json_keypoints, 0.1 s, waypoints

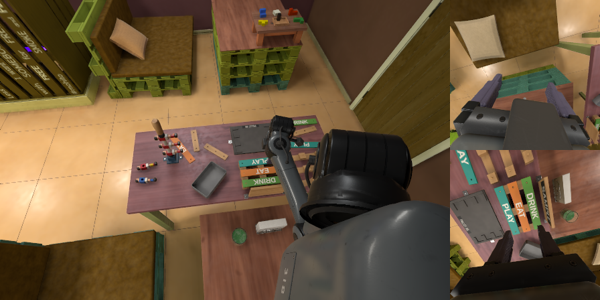R 136 -515 259, 0 0 -100, -35 94 0, 52. L 608 250 313, 0 0 -100, 0 -100 0, 94. Base. Head -71 60. Camera 182 -62 1031, 16 -47 -87, -94 -33 0
{"right": {"points": [135.7, -514.8, 379.1, 148.7, -548.7, 259.2, 123.5, -481.3, 259.0]}, "left": {"points": [608.4, 250.5, 432.6, 608.4, 193.5, 312.6, 608.4, 307.5, 312.6]}, "base": [0.0, 0.0, 0.000], "head": [-1.235, 1.054]}

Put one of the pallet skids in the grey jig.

{"right": {"points": [80.6, -527.5, 382.2, 94.7, -561.0, 262.3, 67.2, -494.6, 262.1]}, "left": {"points": [608.6, 250.7, 432.8, 608.6, 193.7, 312.8, 608.6, 307.7, 312.8]}, "base": [0.1, 0.4, 0.000], "head": [-1.228, 1.057]}
